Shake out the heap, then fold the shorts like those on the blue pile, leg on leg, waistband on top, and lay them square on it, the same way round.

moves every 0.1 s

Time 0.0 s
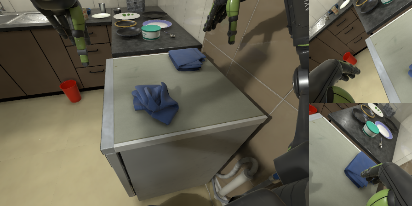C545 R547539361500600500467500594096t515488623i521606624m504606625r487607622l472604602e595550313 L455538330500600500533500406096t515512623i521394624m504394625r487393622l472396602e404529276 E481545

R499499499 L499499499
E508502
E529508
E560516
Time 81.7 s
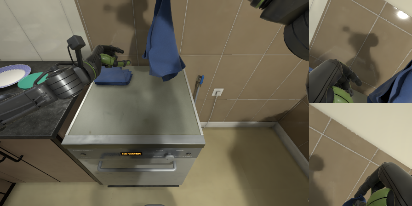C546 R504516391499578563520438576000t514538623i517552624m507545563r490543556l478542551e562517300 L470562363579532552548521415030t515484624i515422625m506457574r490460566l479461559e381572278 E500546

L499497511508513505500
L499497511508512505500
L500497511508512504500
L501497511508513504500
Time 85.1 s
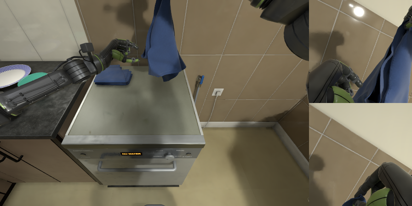C546 R504516390499578563520438576000t514538623i517552624m507545563r490543556l478542551e562517300 L479565376591532526511543411022t516479624i515427625m506457574r490460565l479461559e387568286 E500546

L505502502499504497500
L507503502499504497500
L508502502499504497500
L509503502499504497500
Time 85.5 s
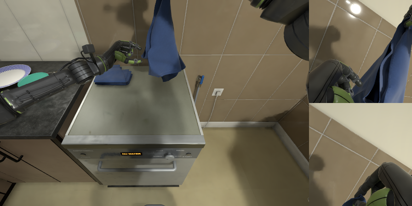C546 R504516390499578563520438576000t514538623i517552624m507545563r490543556l478542551e562517300 L482567377594528520507541409027t515482624i515424625m506457575r490460566l479461560e389567288 E500546

L509502502500504497500t500501500
L510503501
L510502501
L509501500
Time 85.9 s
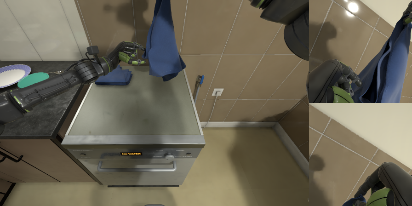C546 R504516390499578563520438576000t514538623i517552624m507545563r490543556l478542551e562517300 L486568378595526517505541409027t515482624i515423625m506457575r490460566l479461560e392568290 E500546

L507500499
L504499499
L502499499
hold
hold
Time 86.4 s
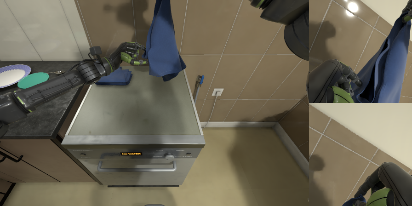C546 R504516390499578563520438576000t514538623i517552624m507545563r490543556l478542551e562517300 L487568378595526517505541409027t515482624i515423625m506457575r490460566l479461560e393569291 E500546

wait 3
Lt500495500i500505500
hold
hold
Lt500497500i500504500
